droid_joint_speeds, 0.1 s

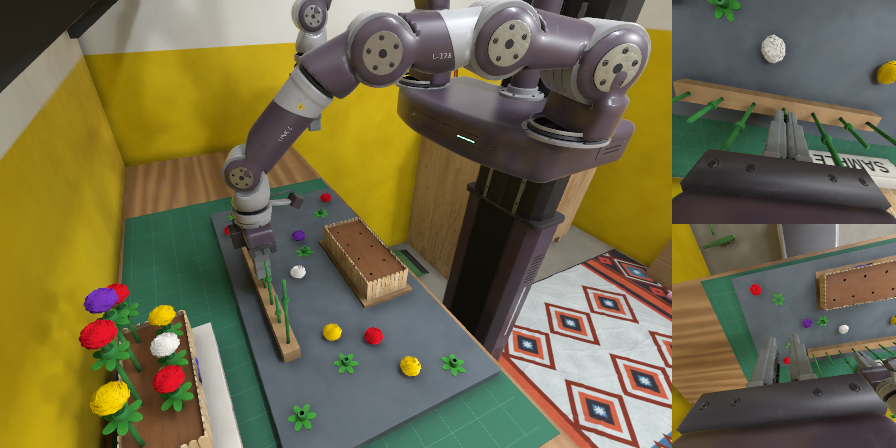R joints 10 9 21 126 -1 23 -8, 336 -237 291, 1 0 -100, 2 100 0, 18. L joints -22 79 2 56 0 43 21, 547 -10 91, -1 0 -100, 2 100 0, 5. Torso joints 871. Base. Camera 643 526 564, -36 -74 -57, -90 44 0

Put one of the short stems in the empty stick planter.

[-0.23, 0.21, -0.05, -0.27, -0.01, 0.12, -0.03, 0.81, 0.00, -0.30, 0.03, 0.22, 0.00, 0.05, 0.00, 1.00, 0.000, 0.000, 0.000, 0.00]
